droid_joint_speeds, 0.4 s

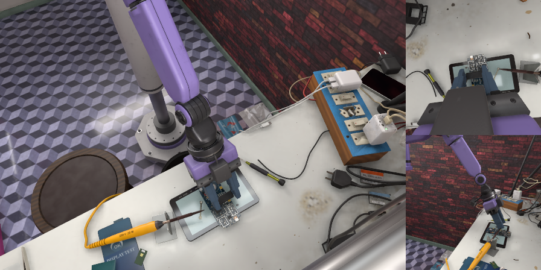R joints 36 -40 73 69 -12 8 15, 689 -44 47, 50 1 -86, 1 -100 0, 39. Camera 841 -142 616, -47 20 -86, 48 88 -6

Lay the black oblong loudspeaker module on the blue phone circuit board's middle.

[0.06, -0.03, 0.09, -0.02, 0.13, -0.08, -0.17, 0.70]
